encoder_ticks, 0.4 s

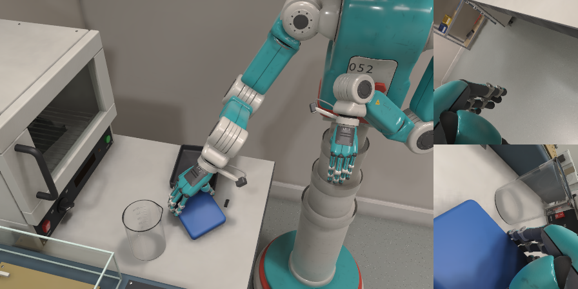R joints 11 28 1 104 -1 -86 41, 343 -305 32, -6 -8 -99, 75 -66 1, 63, tips 11 -15 78, 14 73 81, 2 72 82, -9 72 79, -18 63 70. L joints 13 1 -68 130 -27 -115 53, 203 -41 70, -4 0 -100, -100 0 4, 63, tips 10 8 81, 14 -69 82, 3 -70 83, -8 -70 80, -19 -69 68. Torso joints 360. Camera 845 -122 671, -72 -19 -67, -25 97 -1
2177,2368,2064,3233,2041,1068,2512,63,11,-15,78,14,73,81,2,72,82,-9,72,79,-18,63,70,2191,2057,1275,3525,1736,736,2652,63,10,8,81,14,-69,82,3,-70,83,-8,-70,80,-19,-69,68,360

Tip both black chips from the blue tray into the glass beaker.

2185,2372,2066,3242,2046,1052,2507,61,8,-2,82,14,62,85,3,64,83,-8,68,80,-18,64,70,2191,2057,1275,3525,1736,736,2652,63,10,8,81,14,-69,82,3,-70,83,-8,-70,80,-19,-69,68,360
